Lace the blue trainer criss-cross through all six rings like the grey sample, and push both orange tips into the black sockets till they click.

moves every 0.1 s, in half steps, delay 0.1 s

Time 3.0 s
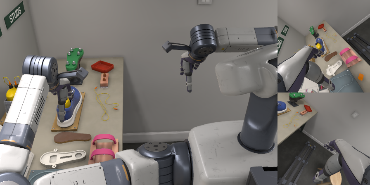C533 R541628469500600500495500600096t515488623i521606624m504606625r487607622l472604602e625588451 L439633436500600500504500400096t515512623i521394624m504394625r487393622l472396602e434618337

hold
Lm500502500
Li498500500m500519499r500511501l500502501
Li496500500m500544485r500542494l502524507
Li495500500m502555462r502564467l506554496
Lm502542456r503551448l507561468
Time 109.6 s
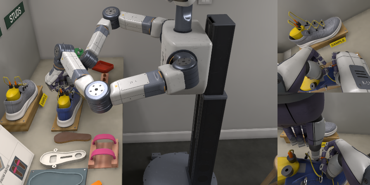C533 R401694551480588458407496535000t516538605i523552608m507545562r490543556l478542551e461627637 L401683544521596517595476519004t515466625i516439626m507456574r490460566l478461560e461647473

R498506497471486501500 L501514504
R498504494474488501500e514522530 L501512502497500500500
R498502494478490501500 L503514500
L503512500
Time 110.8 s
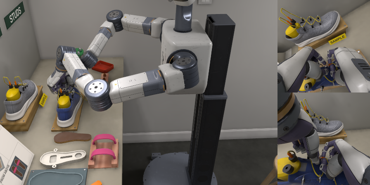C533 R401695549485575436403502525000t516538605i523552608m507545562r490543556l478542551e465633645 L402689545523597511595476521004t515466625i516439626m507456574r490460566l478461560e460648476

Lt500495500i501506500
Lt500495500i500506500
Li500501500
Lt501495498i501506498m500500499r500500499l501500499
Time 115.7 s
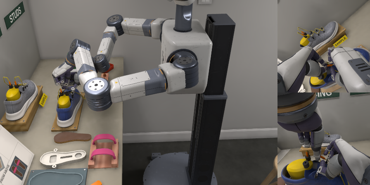C533 R407684544459566437409473532008t517530607i518563608m507543574r490540566l478539560e465640645 L407678541502600494600498504000t514460625i516448626m507456568r490459560l478459555e461641467

hold
Ri500495500
Ri500495500
Rt500501500i500495500
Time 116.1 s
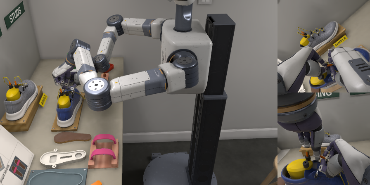C533 R407684544459566437409473531001t517535607i518558608m507543574r490540566l478539560e465640645 L407678541502600494600498504000t514460625i516448626m507456568r490459560l478459555e461641467

Rt500497500i500495500
Rt500498500
Rt501502498i501497498r500500499l500500499
Rt501507496i501495496m500500497r500500497l501500497
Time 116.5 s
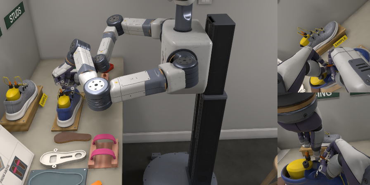C533 R407684544459566437409473531000t517533607i519554608m507543574r490540566l478539560e465640645 L407678541502600494600498504000t514460625i517448626m507456568r490459560l478459555e461641467

Rt501509495i502493494
Ri501493496m500500497r500500497l501501497
Rt500508497i501492496m500500497r500500497l501501497
Rt501508497m500500497
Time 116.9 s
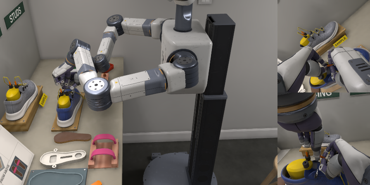C533 R407684544459566437409473532000t518536605i519553607m507543570r490540563l479539556e465640645 L407678541502600494600498504000t514460625i517448626m507456568r490459560l478459555e461641467

Rt501509497m500500497r500500497l500500498
Rm500500497r500500497l500500498
Lt502495499i501503499
Rt501509496m500500497r500501497l500501498 Lt500498500i500501500
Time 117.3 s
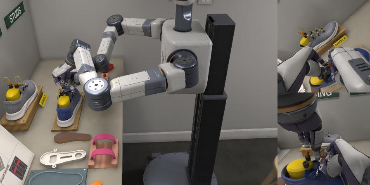C533 R407684544459566437409473532000t518537606i519553607m507543567r490540559l479540553e465640645 L407678541502600494600498504000t514460625i517448626m507456568r490459560l478459555e461641467

Lt500501500i500499500
Lt499502499i499497500
Ri502491495m500501498r499501499l500501499 Lt500504499i499494500
Lt501507499i498486501m500500503r500500502l500500502
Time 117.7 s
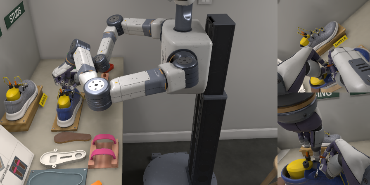C533 R407684544459566437409473531000t517537606i519553607m507543564r490541557l479541552e465640645 L407678541502600494600498504000t514464625i517449626m507456568r490459560l478459555e461641467

Li498484500m500500504r500501503l501502503
Rm500501500r500502499 Lt501502500i500493498m500500504r500501504
Lt500499500i500500499l500501503
Lt500498500i500504500m499500502r500500502
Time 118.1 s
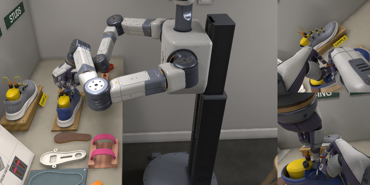C533 R407684544459566437409473531000t517537606i519553608m507545563r490543556l478541551e465640645 L407678541502600494600498504008t515469624i516437625m507456572r490460564l479461558e461641467

Lr500500502
hold
hold
hold
R502500499502502499500 L502498499
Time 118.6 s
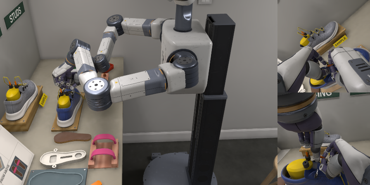C533 R407684544459566437409473531000t517537606i519553608m507545563r490543556l478541551e465640645 L407678541502600494600498504004t515467624i515440626m506456574r490460566l478461559e461641467

R510500503510504503500e493488490 L510488486506502505500
R518502505519508506500 L522478472514504510500
R525502507527512510500 L533484470522508514500
R528502505531514513500 L538498478528510515500e536524423
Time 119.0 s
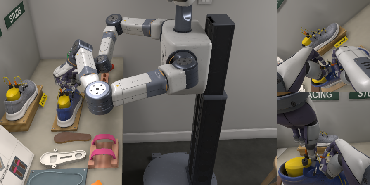C533 R409684545455569444411468533000t517537606i519553608m507545563r490543556l478541551e464638643 L410675538498600500600502503004t515467624i516440626m506456574r490460566l478461559e463642462

R527504508532514511500 L540510487529510516500
R527506508532514511500 L537512491528508515500
R528510505532516511500e478496447 L524510496516506508500
R526514502530514511500e480502443 L508504497507502503500
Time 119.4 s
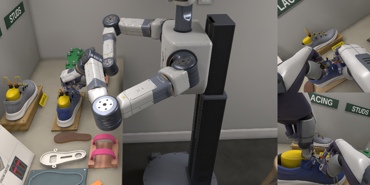C533 R414685548444575466418453532000t517537606i519553608m507545563r490543556l478541551e461637636 L417677536487597519599513498004t515467624i516440626m506456574r490460566l478461559e471648448

R515518494520510508500e484506453 L500500500
R504520492
R500514493
hold
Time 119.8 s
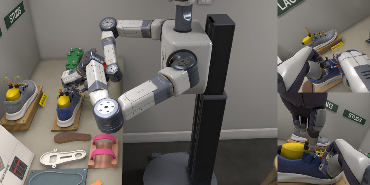C533 R417689547439576478422446531000t517537606i519553608m507545563r490543556l478541551e457638627 L418677535487597521599514497004t515467624i516440626m506456574r490460566l478461559e472649446

hold
hold
R496502498502508499500
R494502495503514498500
R495502489 L502500499
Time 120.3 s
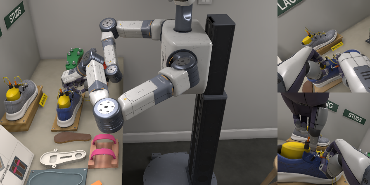C533 R416689547438576479422446532000t517537606i519553608m507545563r490543556l478541551e457639626 L418677536487597521599514497004t515467624i516440626m506456574r490460566l478461559e472649446

R496500488500504500500
R498500490
R497498492
R498498494
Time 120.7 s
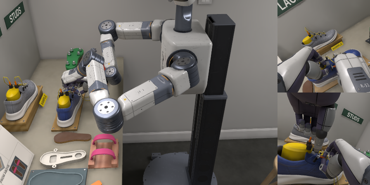C533 R415689545438577483424446535000t517537606i519553608m507545563r490543556l478541551e456640622 L418677535487597521599514497004t515467624i516440626m506456574r490460566l478461559e472649446

R498498494 L500500500498500501500
R502498496497498500500 L500506503494498502500
R503498498496492501500 L499512508488496501500
R500500500487484502500e508498529 L497518510486496500500
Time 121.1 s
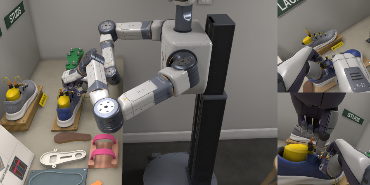C533 R415689543438577482423446535000t517537606i519553608m507545563r490543556l478541551e456640622 L418677535487597519599514498004t515467624i516440626m506456574r490460566l478461559e472649446

R496502501478478503500 L497518510486496500500
R496502498473474504500 L497516507488496501500
R498502497475474503500e518502553 L498514504
R498502497477476502500 L500512503497498500500
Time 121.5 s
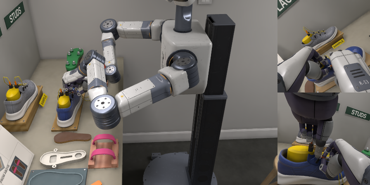C533 R415689543440572464420449531000t517537606i519553608m507545563r490543556l478541551e458641630 L417681537486599509599514499004t515467624i516440626m506456574r490460566l478461559e469649451

R498502497480480499500 L500512500
R500502497487488499500 L498510501
L498510501
hold
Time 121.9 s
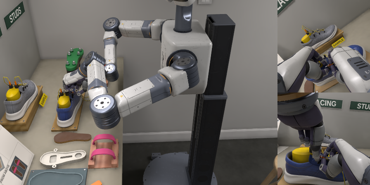C533 R415689541446566447416453527000t517537606i519553608m507545563r490543556l478541551e461642637 L417683537486599508599514500004t515467624i516440626m506456574r490460566l478461559e468650452

hold
hold
R500500500 L500502500t500496500i500505500
hold
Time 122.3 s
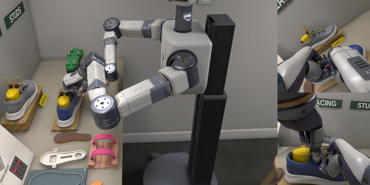C533 R415689541446566447416453527000t517537606i519553608m507545563r490543556l478541551e461642637 L417684537486599508599514500004t515467624i516440626m506456574r490460566l478461559e468650452

Lt500496500i501506500
Lt500496500i501506500
Lt500496500
Lt500496500i500502499
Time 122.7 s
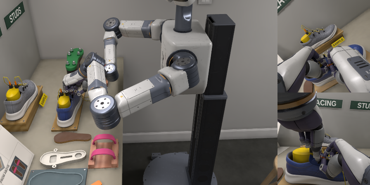C533 R415689541446566447416453527000t517537606i519553608m507545563r490543556l478541551e461642637 L417684537486599508599514500000t515462624i516445626m506456574r490460566l478461559e468651452

Lt501497499i501506498r500500499
Lt500496498i501508497m500500497r500500497l501499498
Li501507498
Lm500500497r500500497l501500497
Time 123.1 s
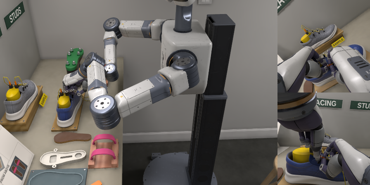C533 R415689541446566447416453527000t517537606i519553608m507545563r490543556l478541551e461642637 L417684537486599508599514500000t515462624i516446626m506456572r491460564l479460558e468651452

Lm501500497l500500498
Lr499499498l500500498
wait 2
Rt502508496i502492495r500500501
Rt501502499i500500498m500499505r500499502l500499501
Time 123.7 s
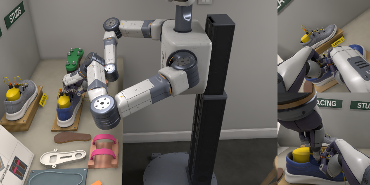C533 R415689541446566447416453527000t517537606i519553608m507545563r490543556l478541551e461642637 L417684537486599508599514500000t515462624i516446626m507456569r490459561l479460555e468651452

Rt501496501i498507500m500498508r500499505l501498505
Rt500493502i496510500m499499507r500498505l501498508
Rt501493502i498509500m499500506r500499504
Rt501494501i499505500m500500502
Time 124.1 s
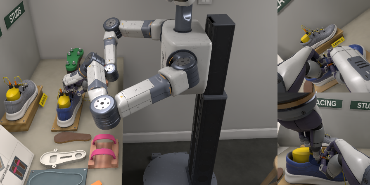C533 R415689541446566447416453527001t517535606i518559608m507543570r490542560l479539555e462642637 L417684537486599508599514500000t515462624i516447626m507456569r490459561l479460555e468651452

Rt501499499i500501500m500500502r500500502
Rt500501499m500500502r500500502l500500501
Rr500500502
Rr500500502
hold
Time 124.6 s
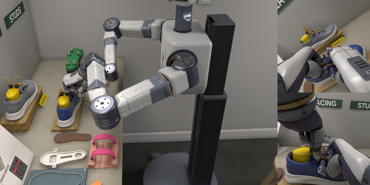C533 R415689541446566447416453527008t518531606i518563608m506543574r490541564l479539560e461642637 L417684537486599508599514500000t515462624i516447626m507456569r490459561l479460555e468651452

Rr500499501
R503494505r500499501 L503500498
R512484516 L503496493
R514472527499498496500e513472532 L504492488496492498500
R509466530499496491500e517458542 L507486485490482497500
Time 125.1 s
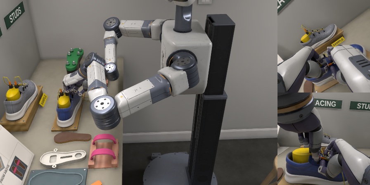C533 R416688542446566447416453527007t518531606i518563608m506543574r490540566l479539560e462641639 L417684537486599508599514500000t515462624i516446626m507456569r490459561l479460555e469651452

R501462533499494488500 L508480487489478495500
R497460531500492486500 L509474489492480496500
R496460530500490486500 L510462473495486496500
R495460528500490486500 L516446447497490495500e510466466
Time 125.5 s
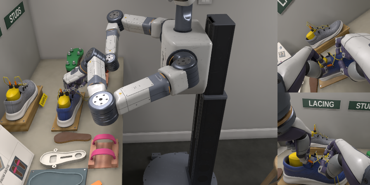C533 R417681549453569445412459524007t518531606i518563608m506543574r490540566l479539560e466633648 L418680534488599501599512512000t515462624i516447626m507456569r490459561l479460555e467648455

R496460530498492484500 L516434425497494495500e521456446
R496458530498492484500 L516430415498496494500
R497462527500492486500 L516430415498498494500
R496466525499492488500e529460524 L515430414498496494500
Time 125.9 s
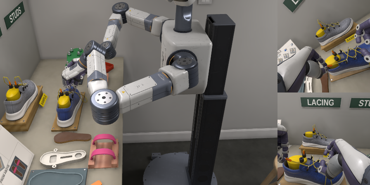C533 R417673554465573442407470518007t518531606i518563608m506543574r490540566l479539560e473625656 L422668521491600498598509517000t515462624i516447626m507456569r490459561l479460555e470640446

R495476518499494491500 L516432415497496492500
L516430415497496492500
L516430415497498492500
L516430415498498494500e545464453
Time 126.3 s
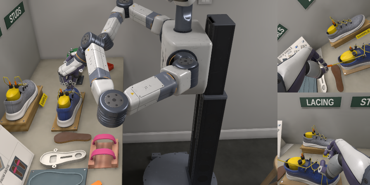C533 R416668558472575440404476515007t518531606i518563608m506543574r490540566l479539560e478619660 L425654503496600497598505519000t515462624i516447626m507456569r490459561l479460555e478634435

R500500500 L514434419498496494500e549446455
L513440428498496494500e545450463
L510456449
L506480474
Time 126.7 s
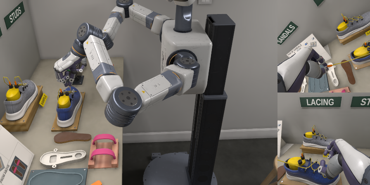C533 R416668558472575440404475515007t518531606i518563608m506543574r490540566l479539560e478618660 L429640487500600496598501521000t515462624i516447626m507456569r490459561l479460555e488625426

L500496493499500498500
hold
hold
Lt502496499i501504499r500499499
